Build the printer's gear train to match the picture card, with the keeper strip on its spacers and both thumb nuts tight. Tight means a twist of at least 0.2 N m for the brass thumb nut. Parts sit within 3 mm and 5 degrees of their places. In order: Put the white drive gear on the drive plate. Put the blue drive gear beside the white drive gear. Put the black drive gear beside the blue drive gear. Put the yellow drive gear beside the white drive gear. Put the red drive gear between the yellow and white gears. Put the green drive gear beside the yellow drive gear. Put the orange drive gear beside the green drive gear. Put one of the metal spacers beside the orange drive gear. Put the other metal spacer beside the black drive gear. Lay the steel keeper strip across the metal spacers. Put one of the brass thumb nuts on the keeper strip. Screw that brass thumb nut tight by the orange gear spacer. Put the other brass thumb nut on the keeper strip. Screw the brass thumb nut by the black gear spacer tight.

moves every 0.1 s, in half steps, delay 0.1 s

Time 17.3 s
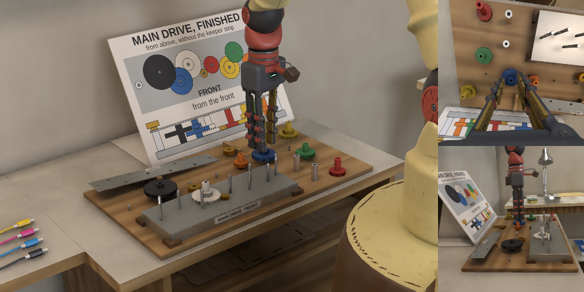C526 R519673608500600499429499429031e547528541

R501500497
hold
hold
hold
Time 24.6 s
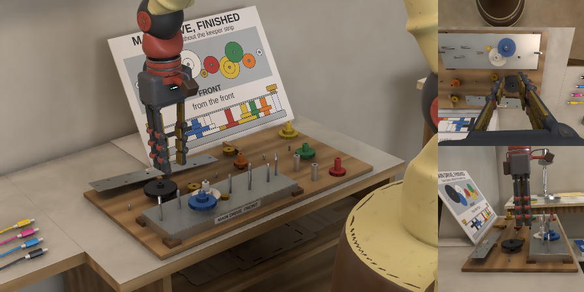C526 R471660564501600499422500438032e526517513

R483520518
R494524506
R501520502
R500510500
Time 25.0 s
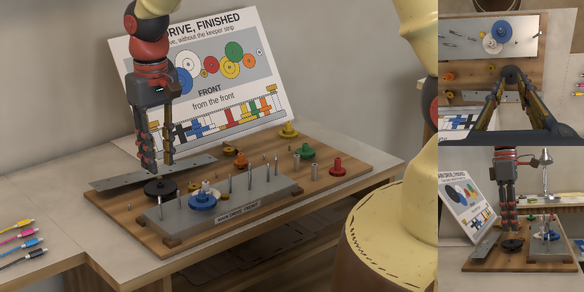C526 R466664569501600499420500441032e522522517

R502502499
R502498499
hold
hold
R502506499
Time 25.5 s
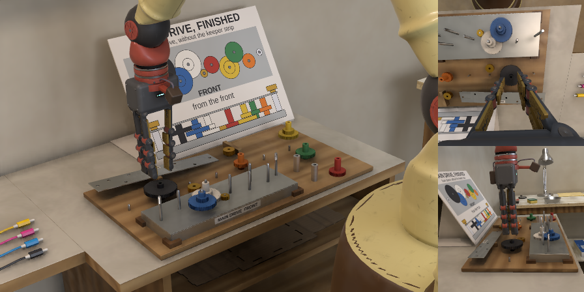C526 R466666569501600499420500441032e521523517

R502514499
R503524501
R503526501501500502500
R504526500
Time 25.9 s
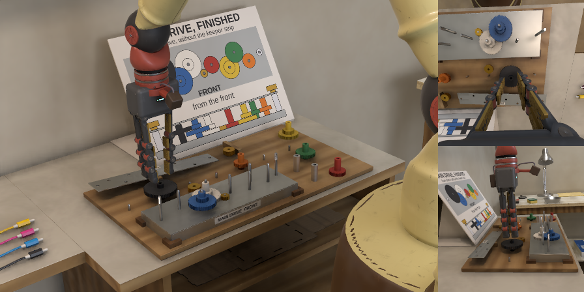C526 R465669569501600499420500441032e520525518

R502520499501500502469
R502512499
R502506499
hold
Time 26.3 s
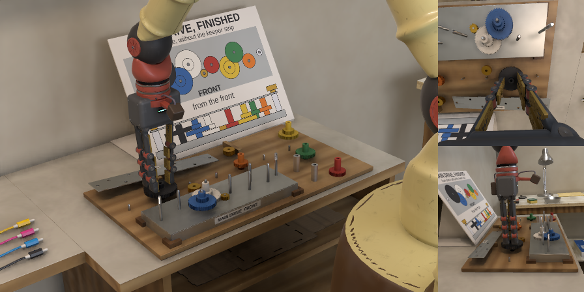C526 R466674569500600500420500441032e519528520

R502498499
hold
hold
R503484498
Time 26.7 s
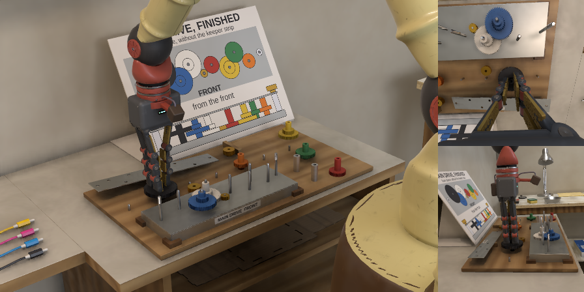C526 R466675569500600500420500441013e519528520

R503466498
R504438495
R507420489
R516412469
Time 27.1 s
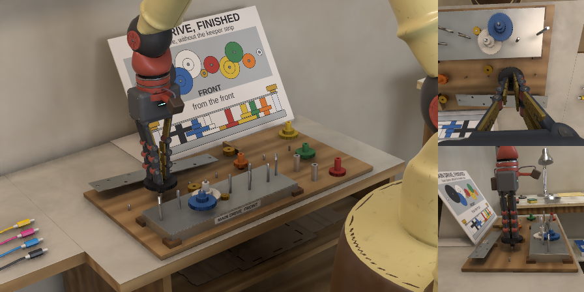C526 R466669569500600500420500441012e521524518

R528416447
R535434428
R540456421
R535482431
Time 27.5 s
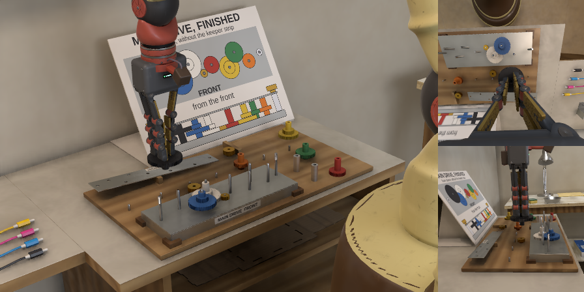C526 R470652559499600500420500441012e530511507

R526500451
R514520473
R507530489
R505528497
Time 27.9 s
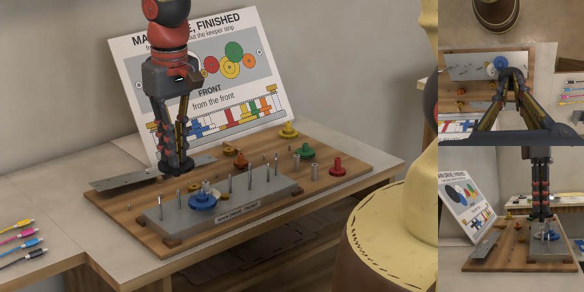C526 R476652548500600500420500441012e533507501

R504516500
hold
Re485502510
R502496499
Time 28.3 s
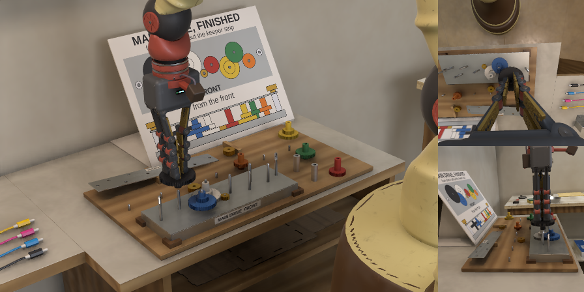C526 R476657548500600500420500441012e531509503

hold
hold
R502500499
R502502499
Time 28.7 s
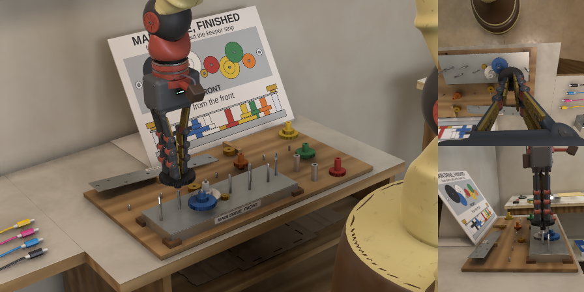C526 R476657548500600500420500441012e531509503

R502506499
R503506501
R503508501
R503506501
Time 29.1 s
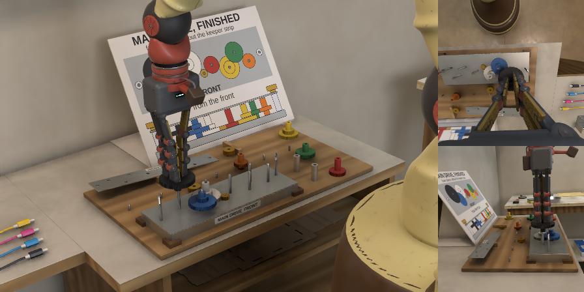C526 R476658548500600500420500441012e530509504

hold
R502500499
R502498499
hold
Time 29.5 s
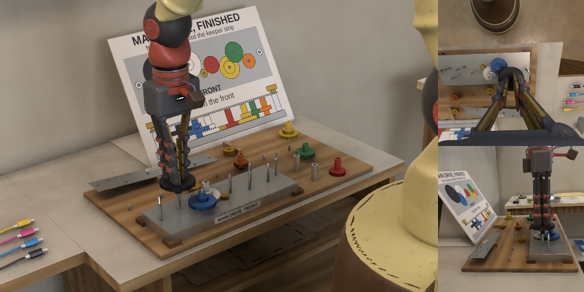C526 R476660548500600500420500441012e530510504

R503498501
R503506501
R502516499
R502526499
R502530499
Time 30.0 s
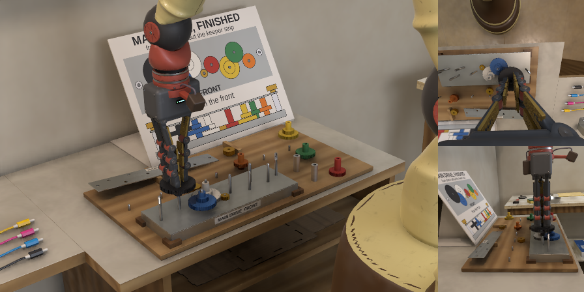C526 R476662548500600500420500441012e529511505

R503526501
R503520501
R502510499
R502504499
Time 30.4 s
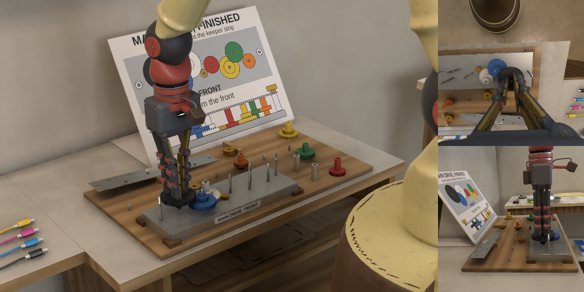C526 R476668548500600500420500441012e526515507

hold
hold
R503498501500502500510
R503498501500502500509
hold
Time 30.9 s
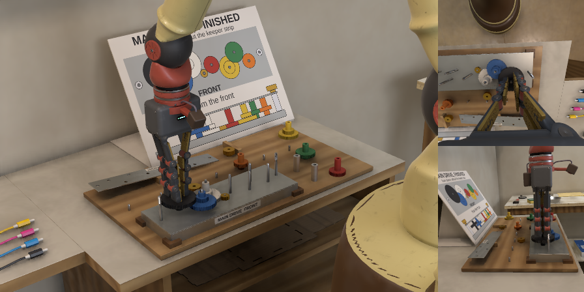C526 R476669548500600500419500441012e526515507

hold
R502498499
hold
R502496499
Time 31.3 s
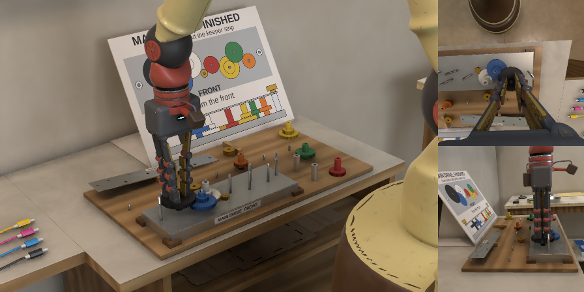C526 R476669548500600500419500441021e525515507

R503486501
R503472501500500500510
R503454501
R507446503
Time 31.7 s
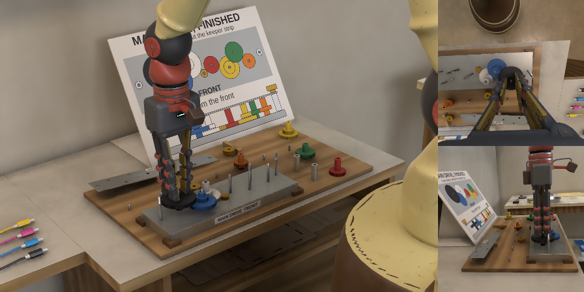C526 R476666548500600500419500441021e527514506

R514454519
R529472539500502500500
R542488563499506498500
R555494584499506498500
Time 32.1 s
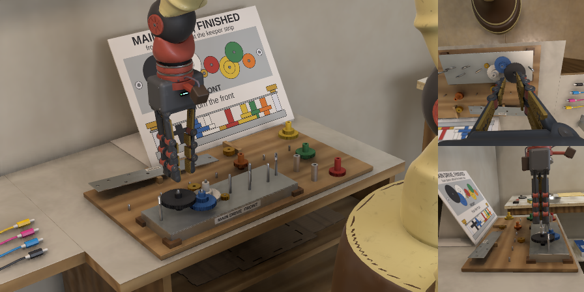C526 R479658551500600500419500442031e531510505

R565496596500508500500
R570498600500508500500
R571496602500508500500
R570496600502508499500
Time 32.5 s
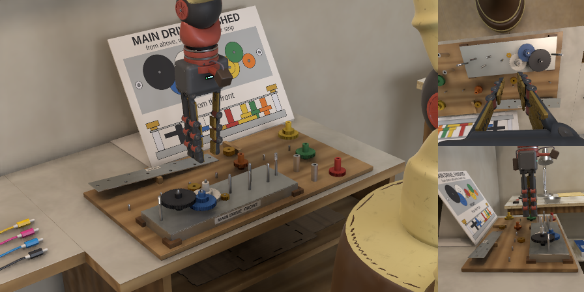C526 R490658570500600499416499446031e537511515

R570496600502508499500
R570498600502508499500
R568498601502508499500
R567496600503508498500
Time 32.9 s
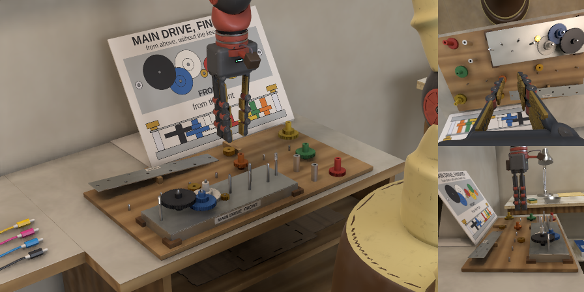C526 R505658592500600498413499451031e543516526

R567496600503508498500
R569496599502508499500
R569496599502508499500
R566496598503508498500
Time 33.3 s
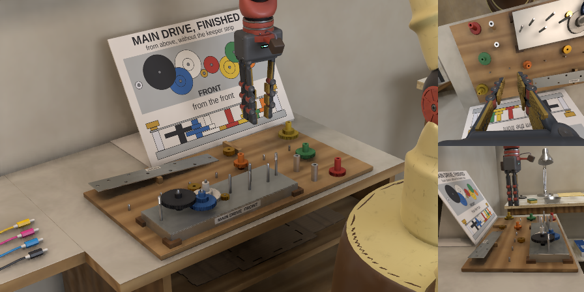C526 R519658613500600498410499456031e550522538

R561498590503508498500
R553500578502506499500
R541512559503504501500
R529524543503504501500
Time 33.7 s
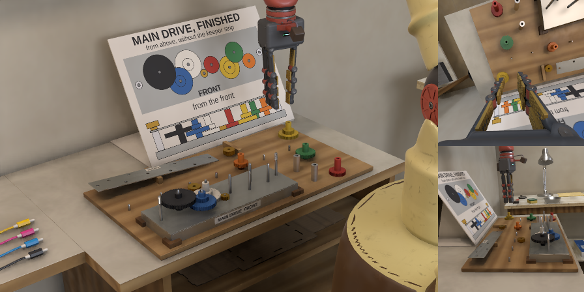C526 R532658633500600498408500461031e556530548

R517534523
R505532508
R502524499
R501512497502500499500
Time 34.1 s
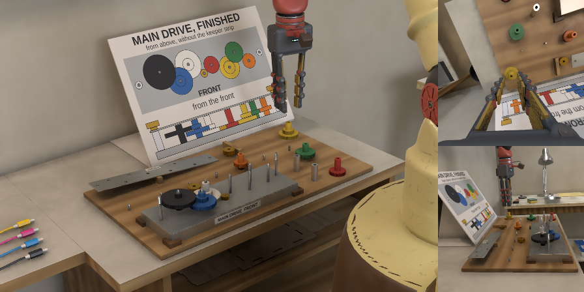C526 R536665639500600499407499463031e557537554

R501504497
hold
hold
hold
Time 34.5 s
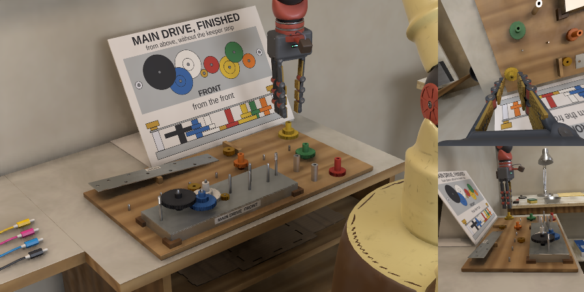C526 R536667639500600499407500463031e557539554

hold
hold
R499494494
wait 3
R501506497
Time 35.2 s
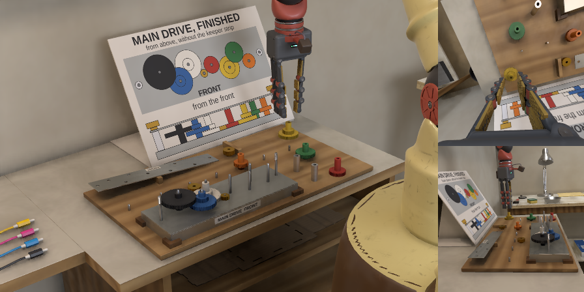C526 R536667639500600499407500463031e557538554

R501514497
R501524497
R502526499
R501524497
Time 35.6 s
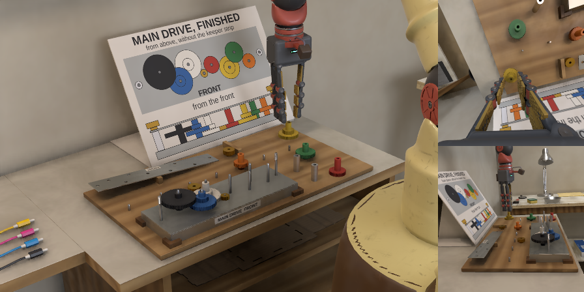C526 R536671639500600499407500463031e556540555

R501516497501500502469
R501510497
R501506497
hold
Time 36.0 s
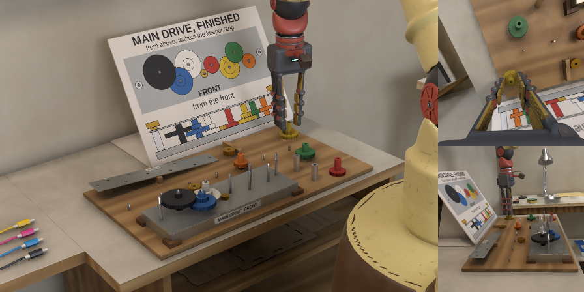C526 R536675639500600499407499463029e556543556

hold
hold
hold
R501482497
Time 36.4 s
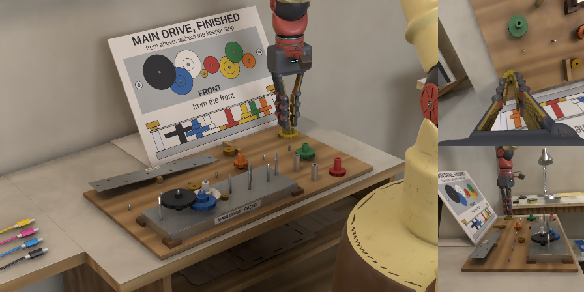C526 R536676639500600499407499463012e556543556

R500464496
R499438491
R496418482
R489410460
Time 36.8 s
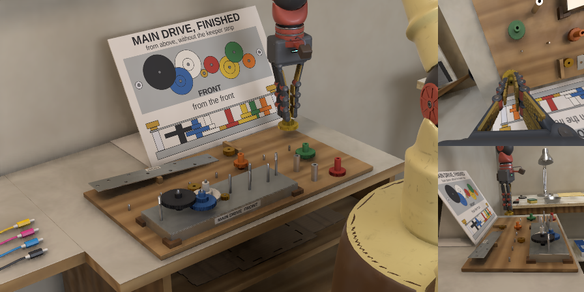C526 R535668638500600500407499463011e557539554

R480416434
R470436406
R462454387
R458478376
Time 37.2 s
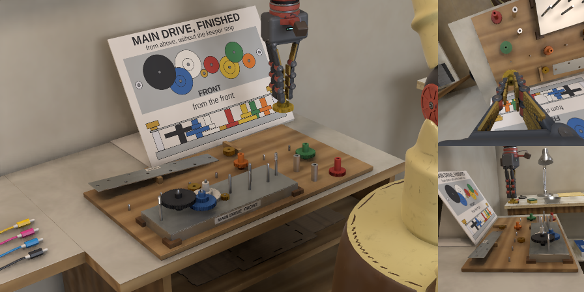C526 R530652624500600500407500463011e556524542

R458490376
R459498374497500499500
R459498374
R459498374
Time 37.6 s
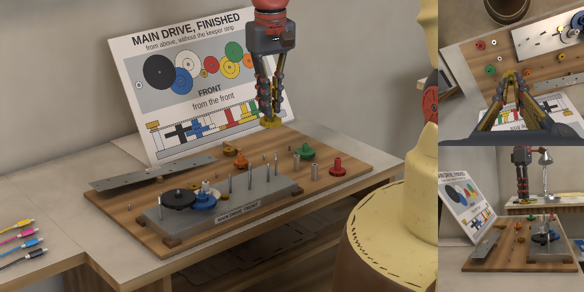C526 R522651598500600500407500463011e553512527

R459498374
R463498384
R467498398
R475504422
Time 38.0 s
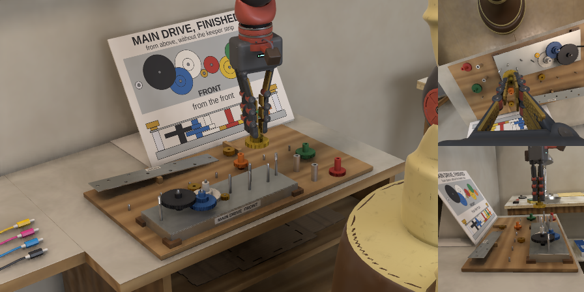C526 R514650574501600501407501463011e551505513

R482510445
R491522470
R496528486
R501526494
